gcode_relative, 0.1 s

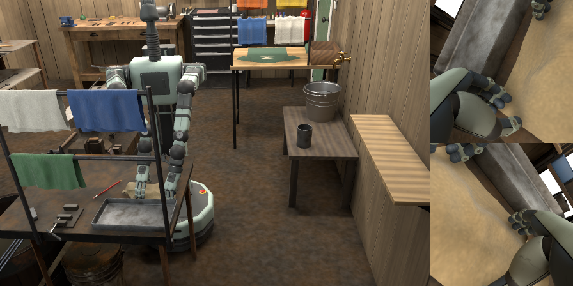R 563 -18 728, 0 -1 -100, 99 -11 0, 81, tips 12 -25 94, 17 104 95, 3 103 98, -10 102 95. L 621 111 736, -17 8 -98, -90 40 18, 22, tips 12 -22 105, 18 -56 106, 4 -57 106, -11 -57 102. Base. Camera 1969 364 1724, -88 -3 -47, -1 100 -4

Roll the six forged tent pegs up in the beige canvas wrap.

T1 G91 G1 X-1.4 Y0.0 Z1.1
T1 M100 (thumb) -0.1 2.8 1.7
T1 M100 (index) 0.0 -1.6 1.4
T1 M100 (middle) 0.0 -1.8 1.8
T1 M100 (ring) 0.0 -1.3 0.8
T2 G91 G1 X0.0 Y0.0 Z0.0 A0.0 B0.0 C0.0 S25.8
